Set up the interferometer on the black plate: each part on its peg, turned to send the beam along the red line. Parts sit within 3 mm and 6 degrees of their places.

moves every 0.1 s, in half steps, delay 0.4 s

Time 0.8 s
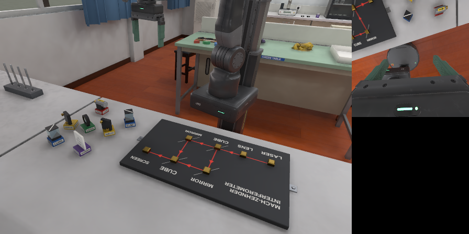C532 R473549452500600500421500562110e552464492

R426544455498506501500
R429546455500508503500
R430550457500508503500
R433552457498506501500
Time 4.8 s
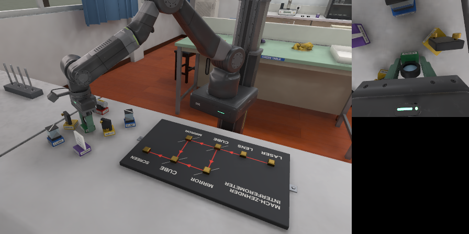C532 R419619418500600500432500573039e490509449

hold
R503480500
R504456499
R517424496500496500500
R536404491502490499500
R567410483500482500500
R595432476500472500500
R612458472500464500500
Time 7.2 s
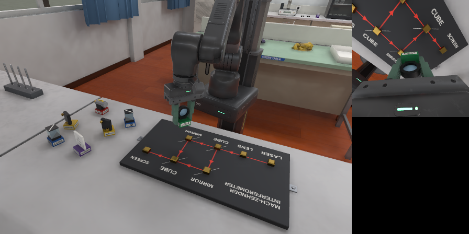C532 R514594393499600501416500445040e550475453

R608534473499464498500
R589548478502474499500
R564556483500482500500
R534544490499492498500
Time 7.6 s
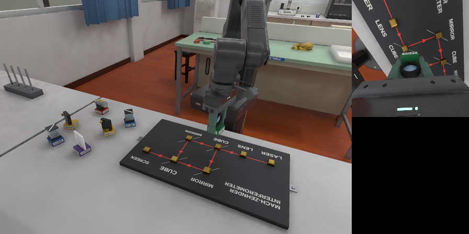C532 R540597386500600500442500419040e561476450

R510524497499498498500
R498510501
hold
hold
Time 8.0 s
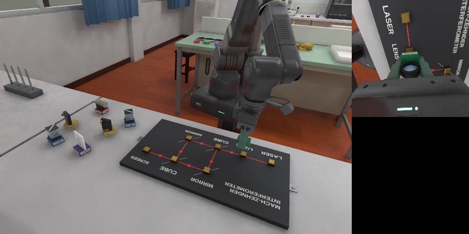C532 R557608382499600501458500409040e568481442

R501496502
R501498502
R500502503
R500508503
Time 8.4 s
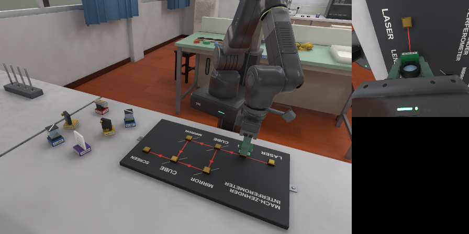C532 R558611381500600500458500409040e568481440

R500510503
R500508503
R500508503
R500510503
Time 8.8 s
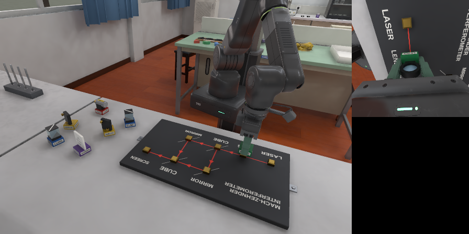C532 R558611381500600500458500409040e568482440

R500510503
R501512502
R501514502
R503508500
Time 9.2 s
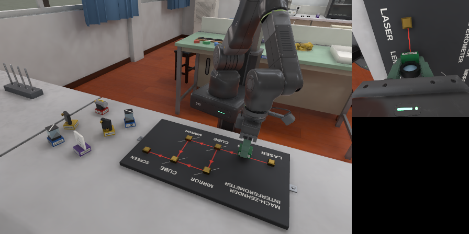C532 R558613381500600500458500409040e568483438

R503502500499500498500
hold
R503500500
hold
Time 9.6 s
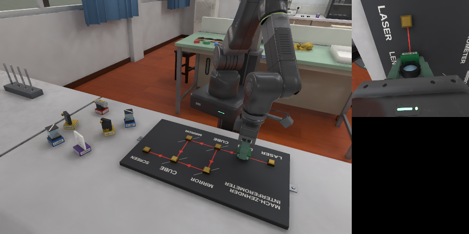C532 R558616382500600500458500409040e568484437

hold
R501498502500500500500
hold
hold
hold
R500498503
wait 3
R500498503500500500514
hold
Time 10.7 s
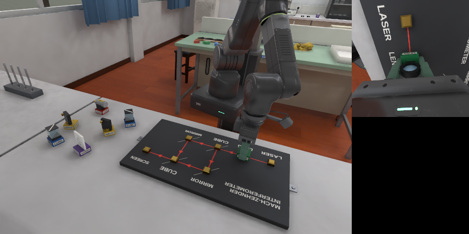C532 R558616382500600500458500409040e568484437

hold
hold
hold
hold
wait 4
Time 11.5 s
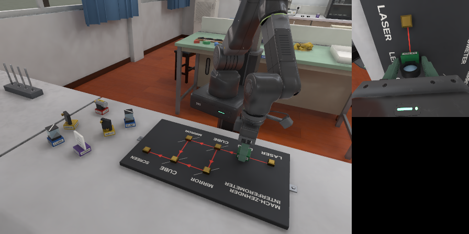C532 R558616382500600500458500409054e568484437

R497500503499500498500
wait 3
R501484502
R501464502
R501434502
R495414504
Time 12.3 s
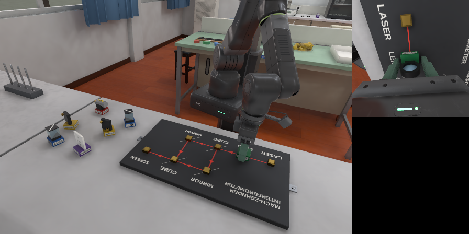C532 R557616382500600500458500409054e568484437

R467420517500504500500
R436442532500510500500
R417468541500516500500
R408486543500520500503
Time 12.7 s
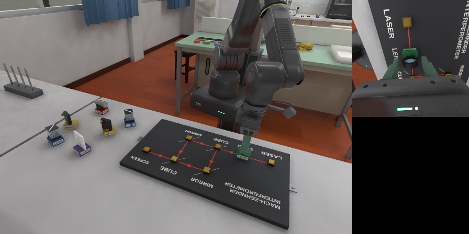C532 R557603382500600500458500409054e567478446

R405496545501524502500
R405498545501524502500
R406500544500524500500
R405500545500524500500
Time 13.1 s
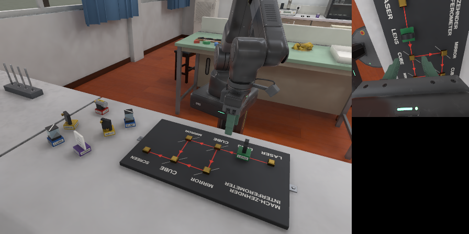C532 R540595390501600500448500414054e560473455

R405500545501524502500
R408498546501526502500
R408500546501526502500
R406500544501526502500
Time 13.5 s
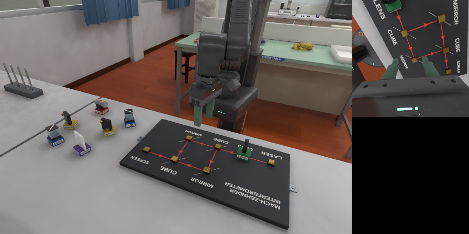C532 R519595399501600500433500426057e551472458

R406500544500526500500
R406500544498526501500
R406502544500524503500
R408506546501522502500
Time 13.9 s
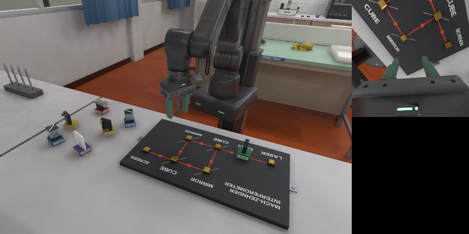C532 R498595409501600500420501440057e542473460

R408508546501522502500
R409510544501520502500
R420514538500516500500
R433520532500512500500
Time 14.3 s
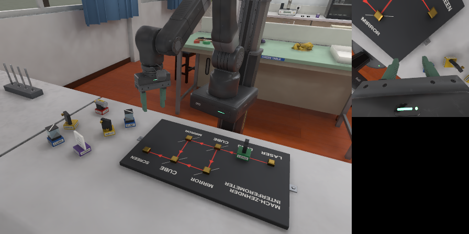C532 R477596419501600500410501457057e532475461

R460518520
R485512510500502503500
hold
R503500500
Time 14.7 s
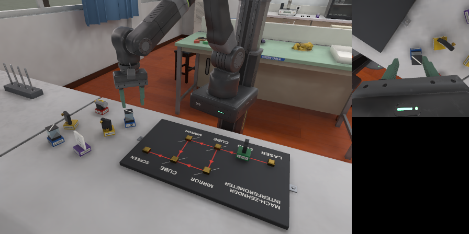C532 R459599427501600500405501469057e520480461

hold
hold
hold
hold
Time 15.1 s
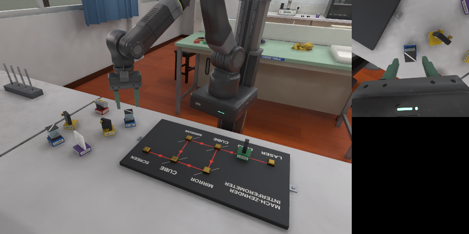C532 R457601428500600500405500469057e518481461

R503498500
R504498499
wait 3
R501512502
R501526502
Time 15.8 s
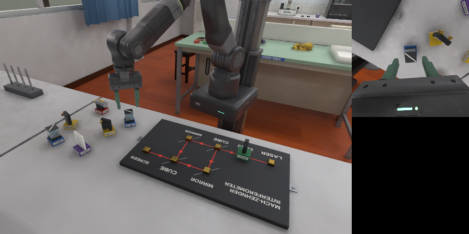C532 R457601428500600500405500469057e518481461

R500544500
R503558500
R503562500
R501554502
R501536502
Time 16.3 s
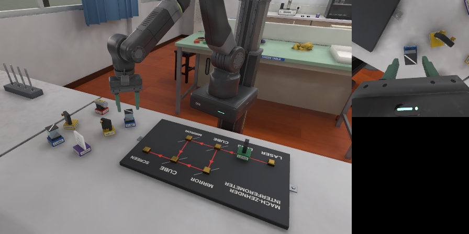C532 R457607428500600500405500469057e516483458

R501518502
R503506500
hold
hold
